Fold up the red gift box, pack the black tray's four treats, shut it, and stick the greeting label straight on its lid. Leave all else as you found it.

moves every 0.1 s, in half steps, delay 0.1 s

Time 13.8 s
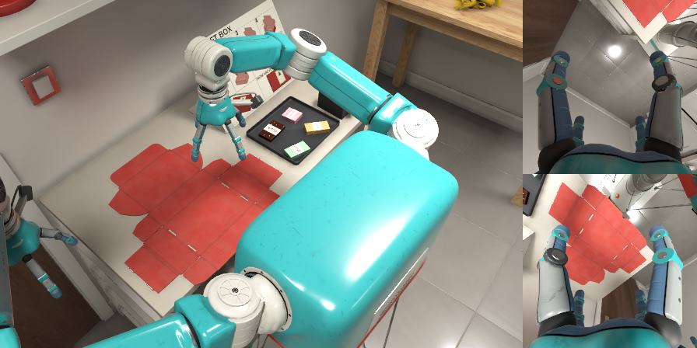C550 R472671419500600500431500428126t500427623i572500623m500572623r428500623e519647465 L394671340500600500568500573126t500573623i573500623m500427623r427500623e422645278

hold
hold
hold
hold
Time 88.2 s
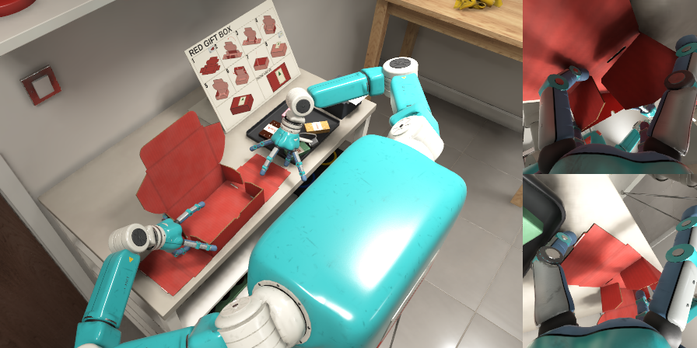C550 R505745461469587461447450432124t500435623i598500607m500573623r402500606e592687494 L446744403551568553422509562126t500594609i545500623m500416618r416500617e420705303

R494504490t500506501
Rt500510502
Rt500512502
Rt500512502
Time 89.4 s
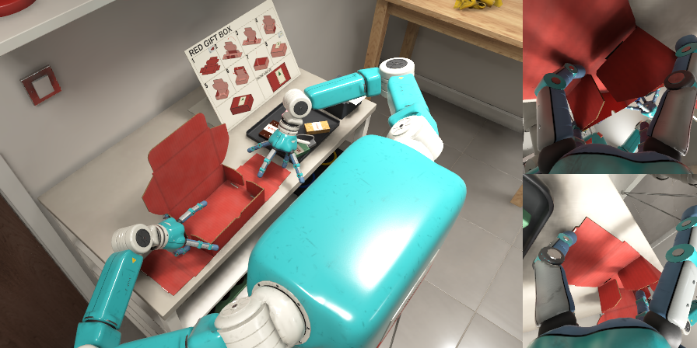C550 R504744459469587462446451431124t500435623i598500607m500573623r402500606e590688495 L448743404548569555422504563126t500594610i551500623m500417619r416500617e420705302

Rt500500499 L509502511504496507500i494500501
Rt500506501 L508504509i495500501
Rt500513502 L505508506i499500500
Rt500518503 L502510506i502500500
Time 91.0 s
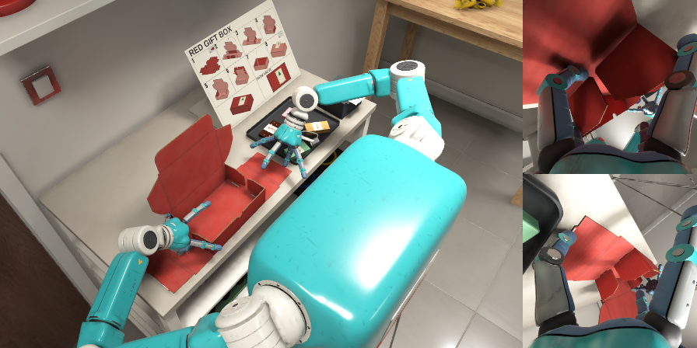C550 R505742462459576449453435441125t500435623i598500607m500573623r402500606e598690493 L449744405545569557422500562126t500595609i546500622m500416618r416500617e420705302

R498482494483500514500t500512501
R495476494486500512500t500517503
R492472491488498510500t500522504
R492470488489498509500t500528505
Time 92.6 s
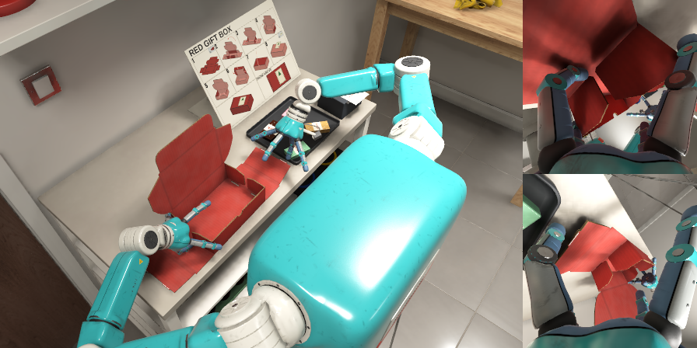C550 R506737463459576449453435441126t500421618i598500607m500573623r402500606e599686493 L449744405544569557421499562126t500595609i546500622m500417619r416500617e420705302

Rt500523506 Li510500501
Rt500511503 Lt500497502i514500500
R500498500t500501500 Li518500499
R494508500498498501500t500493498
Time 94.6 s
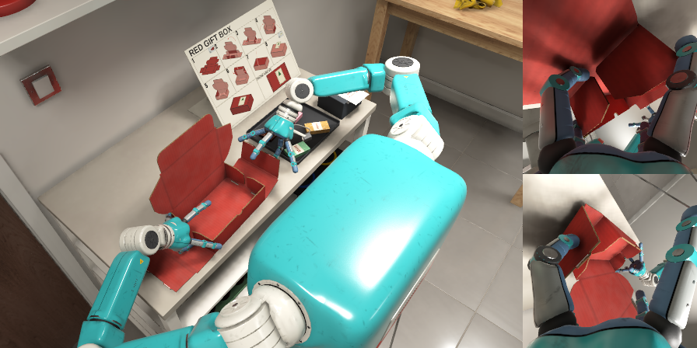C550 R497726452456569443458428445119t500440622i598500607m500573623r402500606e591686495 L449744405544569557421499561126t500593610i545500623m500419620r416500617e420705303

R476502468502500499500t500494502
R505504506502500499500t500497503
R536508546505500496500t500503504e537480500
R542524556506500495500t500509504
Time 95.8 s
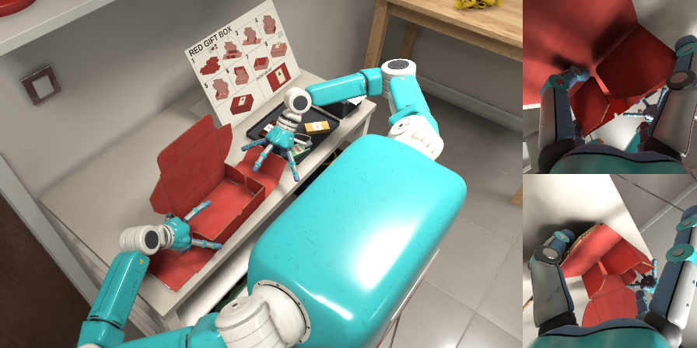C550 R499739455460576449454435440126t500434622i598500607m500573623r402500606e591689494 L449744405544569557421499561126t500593610i545500623m500419620r416500617e420705303

R488506492497498503500t500501501
R479514484495498504500t500502501
R479516481t500505501
R484512482498500501500t500506500
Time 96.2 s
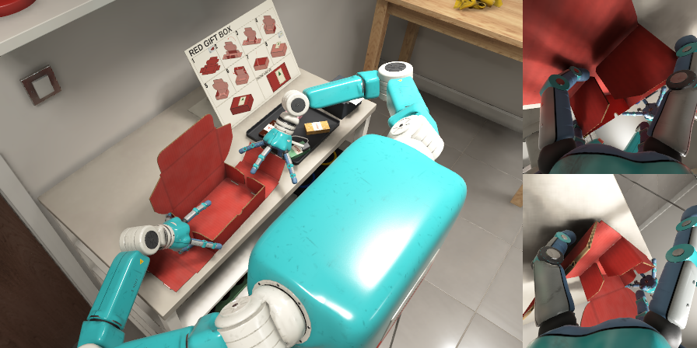C550 R497740454460575447455433440124t500435623i598500607m500573623r402500606e589691494 L449744405544569557421499561126t500593610i545500623m500419620r416500617e420705303

R487504482t500505499
R487500482
R491498486495500504500t500503499
R495494494491500508500t500501499
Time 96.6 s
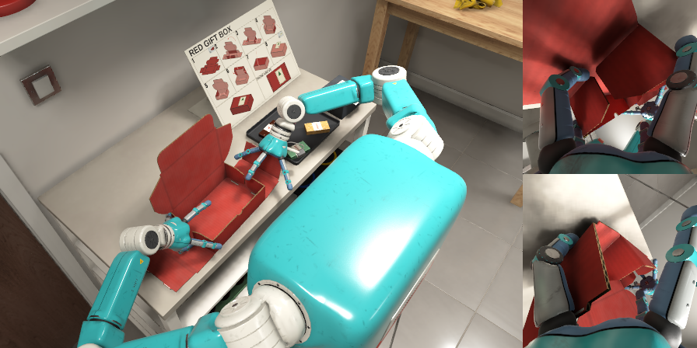C550 R494742450459574447455433441119t500440623i598500607m500573623r402500606e586694494 L449744405544569557421499561126t500593610i545500623m500419620r416500617e420705303

R500490500482500513500t500498500
R504488505476500518500t500496501
R506486508478500521500t500496502
R508484509483498523500t500497503
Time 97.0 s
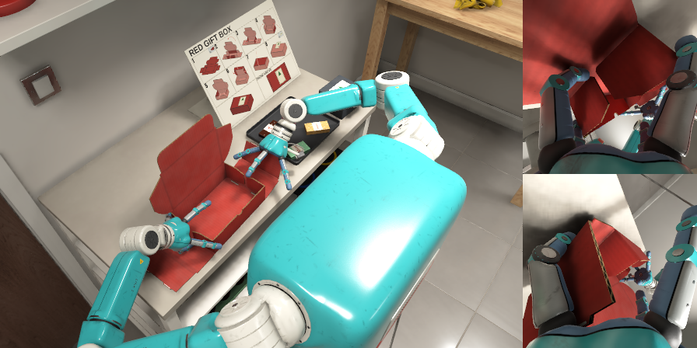C550 R493740450453563438462422450123t500437622i598500607m500573623r402500606e590698492 L449744405544569557421499561126t500593610i545500623m500419620r416500617e420705303

R506482508490498522500t500500503
R503480503494500521500t500504503e522510492
R502478499500500521500t500508502
R499478496504498520500t500506500
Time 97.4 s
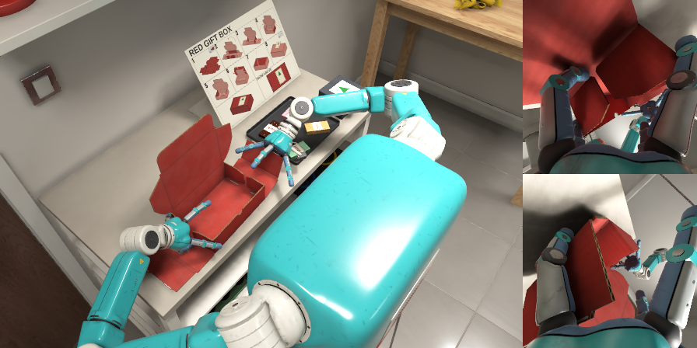C550 R495737451444549433476413457126t500432624i598500607m500573623r402500606e596702490 L449744405544569558421499561126t500593610i545500623m500420620r416500617e420705303

R496476493506498519500t500499497
R495474491506498519500t500494495
R492474491506498519500t500494495 Li508500500
R491476489504498520500t500500498 Li513500499
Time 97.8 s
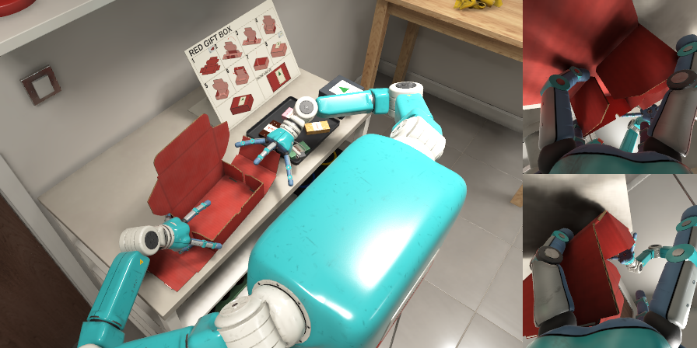C550 R494732450439543434489412453126t500431621i598500607m500573623r402500606e599703488 L449744405544569558421499561126t500594609i544500623m500420620r416500617e420705302

R492480488498496520500t500511502 Li518500498m500506503
R492484488493496519500t500522505 Lm500507504
R491492486489494515500t500529506
R489496483486494512500t500527505
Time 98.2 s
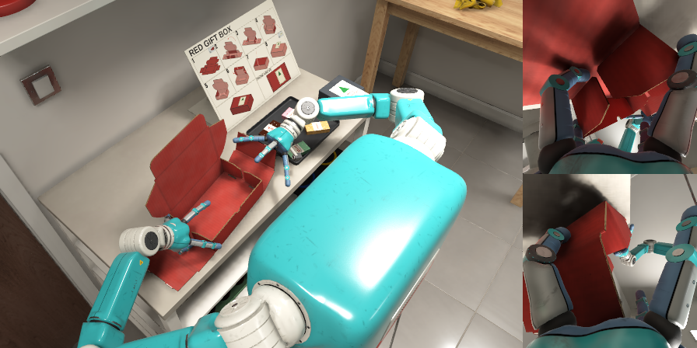C550 R492728448434534432502411454126t500433620i598500607m500573623r402500606e600708486 L449744405544569558420499561126t500594609i544500623m500420621r416500617e420705302

R489498483483492511500t500525504
R491502486483492511500t500521503
R496502493486494509500t500505502
R498500494490496506500t500488500
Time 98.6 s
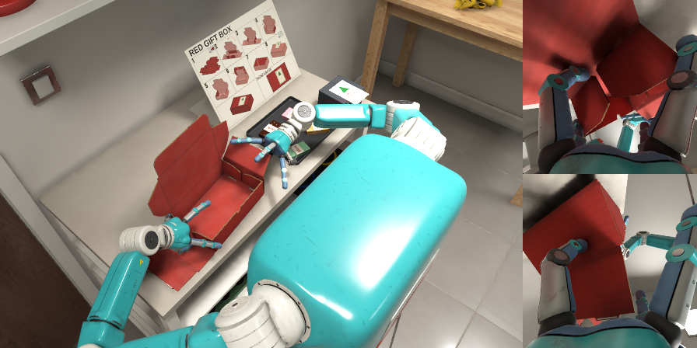C550 R490727446435521427512408462107t500452626i598500607m500573623r402500606e597715482 L449744405544569558421499561126t500594609i545500622m500421621r416500617e420705302

Rt500472494
R498500494496498501500t500470490
Rt500495497 Li507500502m500506503
Rt500507500 Li508500501m500507503
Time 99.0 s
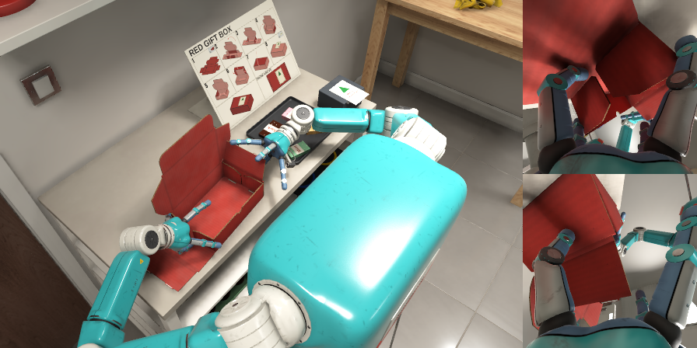C550 R490727445436517425515407466126t500434624i598500607m500573623r402500606e596718481 L449744405544569558421499561126t500593610i546500622m500422622r416500617e420705303

Rt500519503
Rt500526503r501500501 L501508502i512500500
Rt500527503 Li514500500
Rt500521503r502500502 Li516500499m499505503
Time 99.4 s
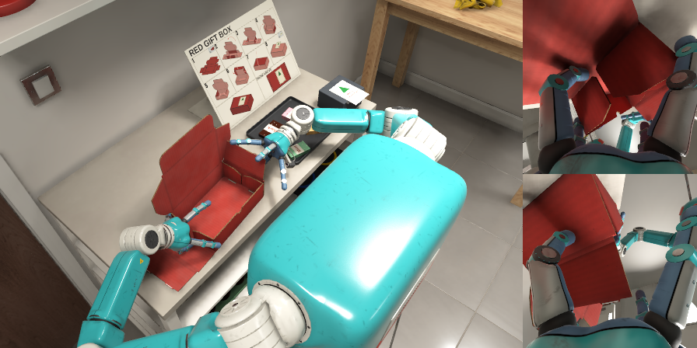C550 R490727445436516425516407466125t500435621i598500607m500573623r401500606e597718481 L449744405544570557421499561126t500593610i545500623m500424623r416500617e420705303

Rt500508504
hold
hold
Rt500476493r501500500
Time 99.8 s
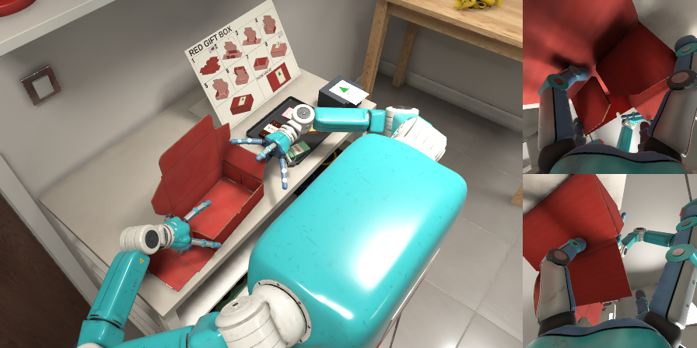C550 R491728446435517426515407465111t500449626i598500607m500573623r402500606e597718481 L449744405543570557421499561126t500593610i546500623m500423622r416500617e420705303

Rt500473491r501500501
Rt500473490
Rt500484492
Rt500495496r501500501
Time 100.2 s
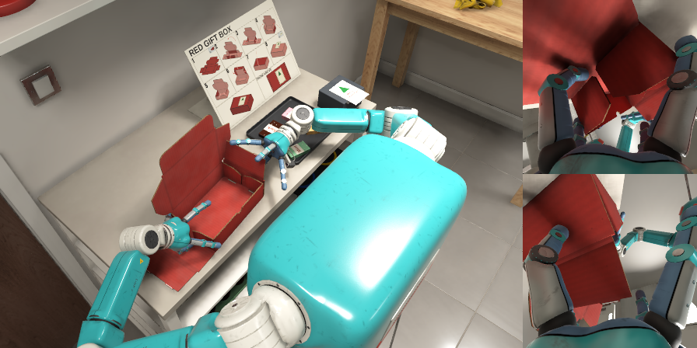C550 R490727445436517425516407466126t500427620i598500607m500573623r402500606e596718481 L449744405544569557421499561126t500593610i546500623m500423622r416500617e420705303

Rt500512504r502500502
Rt500525509r503500502
Rt500529509r504500503
Rt500529507r505500504
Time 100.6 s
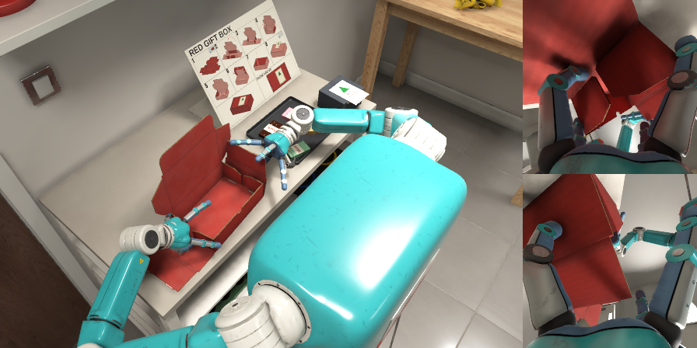C550 R490727445436516425516407466126t500424618i598500607m500573623r401500606e597718481 L449744405544569557421499561126t500593610i546500623m500423622r416500617e420705303

Rt500530503r503500502
Rt500525501r499500500
Rt500516500r497500498
Rt500499499r496500497
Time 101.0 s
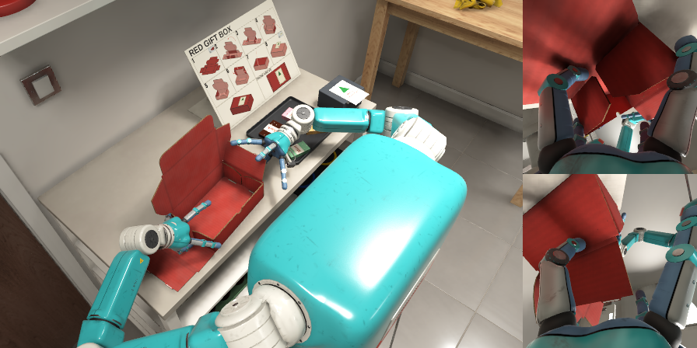C550 R491728446435517426515408465108t500451625i598500607m500573623r403500608e597718481 L449744405544570557421499561126t500593610i546500623m500423622r416500617e420705303

Li507500501
R493494498496496501500t500476496r501500500 Li510500501
R488490508500490506500t500470493e477498507 Li511500500
R486486512504490507500t500470490r503500502e475496508 Li513500500
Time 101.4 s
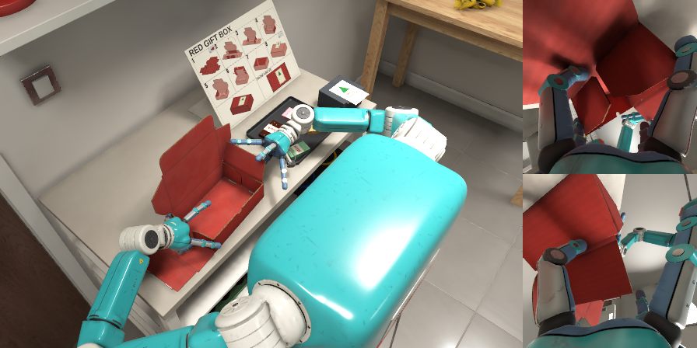C550 R490727446436517425516407466113t500447624i598500607m500573623r401500605e596718481 L449744405544570557421499561126t500593610i545500623m500423622r416500617e420705303

R494484508506496510500t500480491r501500500e488500502 Li516500499
R498488501505500509500t500494497r498500498 Li518500499
Rt500514507
Rt500527511
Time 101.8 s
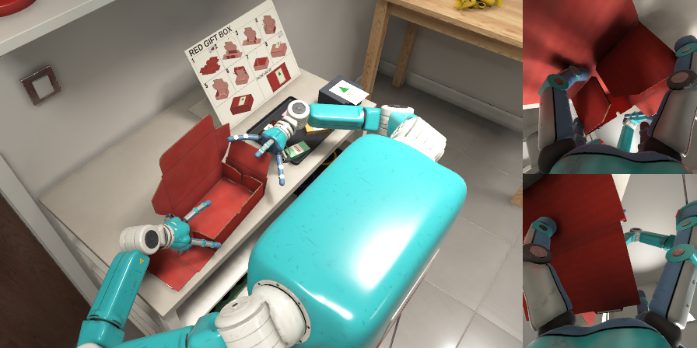C550 R489725448438516423522410463126t500416614i598500607m500573623r406500609e593717482 L449744405544570557421499561126t500593610i546500623m500423622r416500617e420705303

Rt500530510
Rt500530507
Rt500525503
Rt500513500
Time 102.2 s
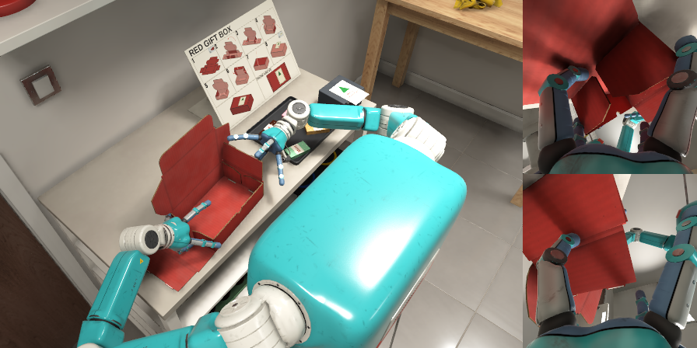C550 R489725448438516423523410463116t500444626i598500607m500573623r404500608e593717482 L449744405544569557421499561126t500593610i546500623m500423622r416500617e420705303

R500498497498498501500t500497497 Li506500500
Rt500485494 Li511500500
R504500499494496505500t500479494 Li513500500
R511504504485494510500t500473492 Li515500499
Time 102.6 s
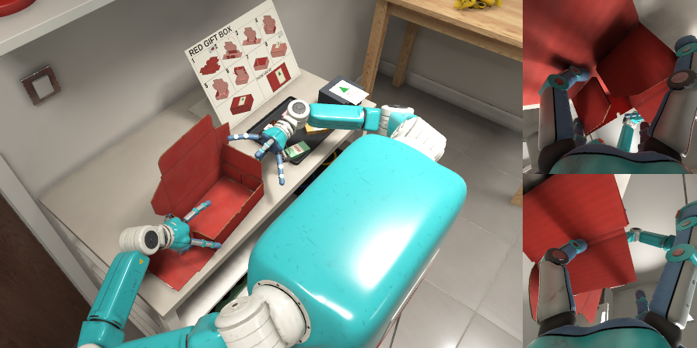C550 R489725448438516423523410463112t500447624i598500607m500573623r404500608e593718482 L449744405544569557421499561126t500593610i545500623m500423622r416500617e420705303

R515510506482494510500t500473492 Li517500499
R511514501487496503500t500481494 Li518500498
R506518498493498495500t500495501
R503520500494500492500t500515509
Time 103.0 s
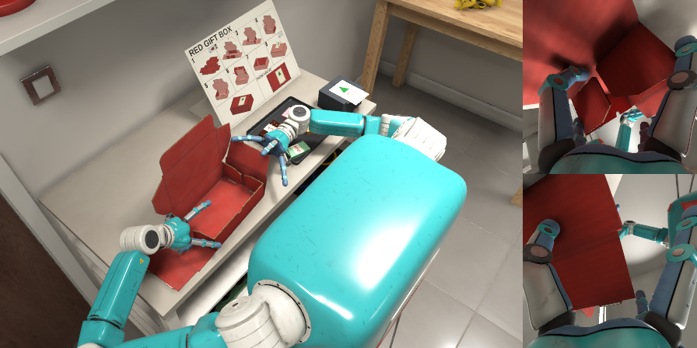C550 R491727448441504420529408473126t500416615i598500607m500573623r404500608e594723478 L449744405544569557421499561126t500593610i545500623m500423622r416500617e420705303

R499516496501502489500t500527512
R494508484513506481500t500530511r496500496
R491502477521510475500t500526507e508452535
R491498477522512473500t500515503
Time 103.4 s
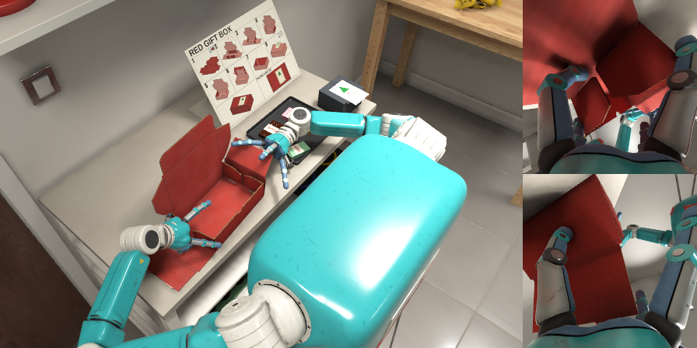C550 R491730448439512422520407470126t500433625i598500607m500573623r404500608e595721479 L449744406544569557421499561126t500593610i546500622m500423622r416500617e420705303

R489496478522510473500t500499498
R488496476521510472500t500487493
R488500476522510471500
R489504481522508471500t500491494r496500497
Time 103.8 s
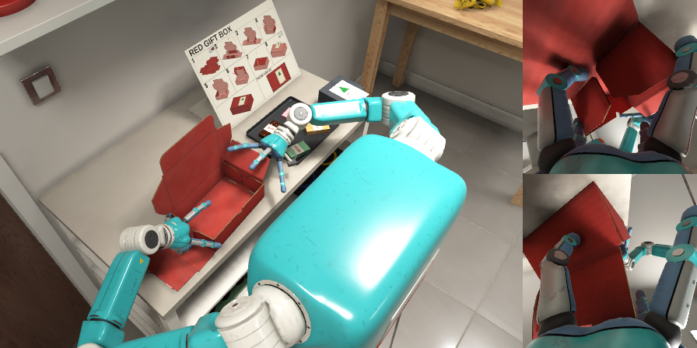C550 R489731443438538431498412453122t500438625i598500607m500573623r404500608e593707488 L449744405544569557421499562126t500593610i546500622m500423622r416500617e420705303

R489504483524508472500t500501499
R489508483524508472500t500505502r496500497
R490510482522508471500
R490512482522508471500t500503502r502500502
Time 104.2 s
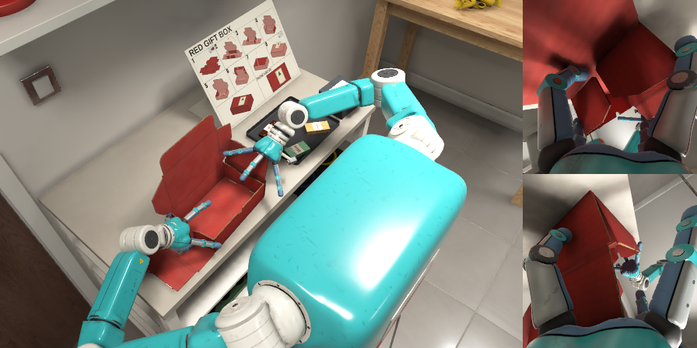C550 R487732440443559443480423440126t500431620i598500607m500573623r400500605e584694494 L449744405544569557421499562126t500593610i546500622m500423622r416500617e420705303

R490516485522506471500t500502501r501500501
R490518485522506471500t500504502
R490518485521506472500t500509502
R493516485519506476500t500514502
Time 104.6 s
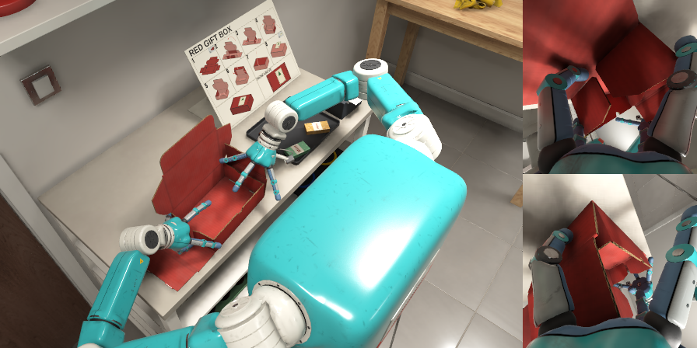C550 R485735438457582461460444427126t500432622i598500607m500573623r401500606e570688494 L449744405544569557421499562126t500593610i546500622m500423622r416500617e420705303

R498510491507502489500t500514502
R503498500486498509500t500514502
R508490506474496522500t500515502
R509488508471496527500
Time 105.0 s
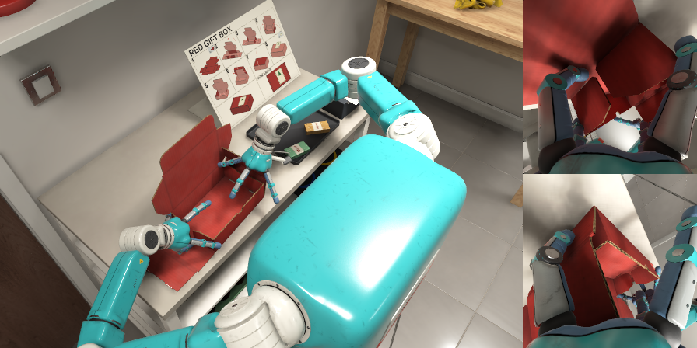C550 R484736437462587467456452424125t500435623i598500607m500573623r401500606e565686494 L449744405544569557421499562126t500593610i546500622m500423622r416500617e420705303

R509488508469494529500
R508488509471492530500
R509490511471494530500
R509488514472494532500t500488498
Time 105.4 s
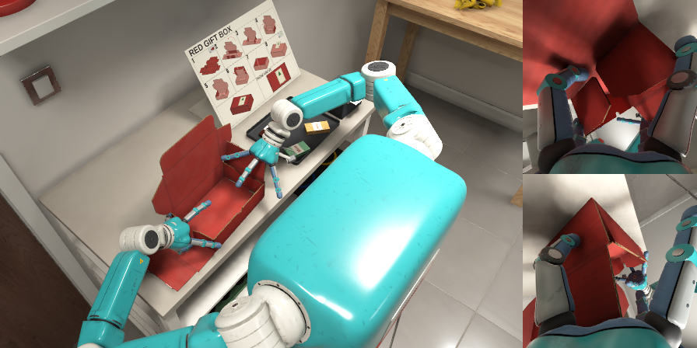C550 R486733439449570450471431433117t500442624i598500607m500573623r401500606e579691494 L449744405544569557421499562126t500593610i546500622m500423622r416500617e420705303

R507488515473492533500t500481496
R506488519475492532500t500478493
R508492519475490529500t500486494
R508494519475490529500t500500499
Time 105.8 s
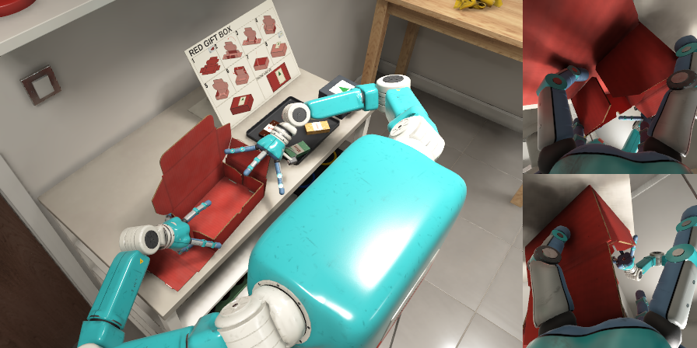C550 R488731442439546435491415447126t500425620i598500607m500573623r401500606e591701491 L449744405544569557421499562126t500593610i546500622m500423622r416500617e420705303

R508494519475490529500t500511504
R510494521474488528500t500521507e507558465
R507494515480490520500t500527508
R503496503491496511500t500529507
